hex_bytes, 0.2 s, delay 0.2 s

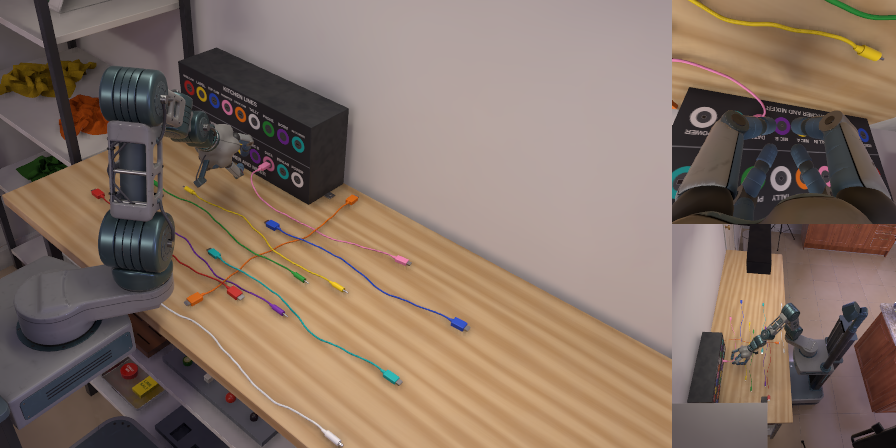R -207 912 1420, 26 70 66, -48 -50 72, 35, tips 0 -27 158, 26 0 157, 0 27 157, -26 0 157. Base. Camera 1026, 3 62 79, 100 -5 0

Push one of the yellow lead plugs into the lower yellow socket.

8928537E67789126B8CF38008008007F48007FF8008008008208007FD800800800
